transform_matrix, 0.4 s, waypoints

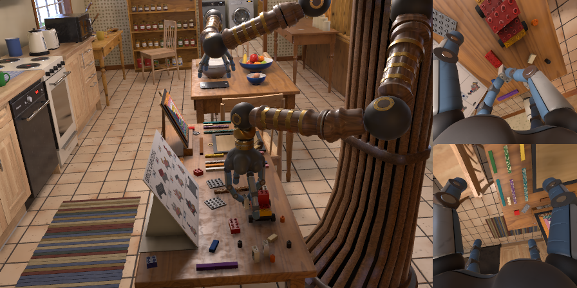R 259 -852 1074, 0 0 -100, 98 18 0, 195, tips 0 -110 179, 109 0 179, 0 109 179, -109 0 179. L 605 135 896, 0 0 -100, -98 19 0, 10, tips 0 15 178, 115 0 177, 0 -15 178, -115 0 177. Base. Camera 1150 1199 1598, -36 -85 -39, -91 41 -4
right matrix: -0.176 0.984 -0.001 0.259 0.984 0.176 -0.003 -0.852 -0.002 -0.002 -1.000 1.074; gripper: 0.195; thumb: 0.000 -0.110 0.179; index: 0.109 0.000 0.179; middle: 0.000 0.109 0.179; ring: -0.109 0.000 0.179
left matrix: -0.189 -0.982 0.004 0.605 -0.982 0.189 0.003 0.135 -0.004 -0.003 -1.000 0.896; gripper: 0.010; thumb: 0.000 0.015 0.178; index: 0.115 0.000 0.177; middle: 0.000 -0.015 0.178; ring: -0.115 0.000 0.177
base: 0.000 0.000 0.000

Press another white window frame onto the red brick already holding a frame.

right matrix: -0.176 0.984 -0.001 0.259 0.984 0.176 -0.002 -0.852 -0.002 -0.001 -1.000 1.074
left matrix: -0.352 -0.936 0.006 0.529 -0.936 0.352 0.002 0.034 -0.004 -0.005 -1.000 0.905; gripper: 0.000; thumb: 0.000 0.003 0.171; middle: 0.000 0.003 0.167
